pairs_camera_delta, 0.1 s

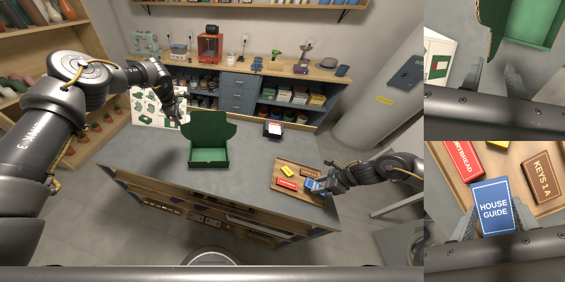R 497 214 673, -27 49 83, 60 -59 54, 58. L -171 -108 744, 17 56 81, 2 82 -57, 36. Base. Head 0 47. Camera 703, 0 -68 -73

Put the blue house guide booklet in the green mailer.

R: position x=-36 y=-29 z=-11 rotation rx=+0.0 ry=+2.4 rz=+2.6 grip=-3 | L: position x=+0 y=+0 z=+0 | base forward=+0 left=+0 turn_left=+0.0
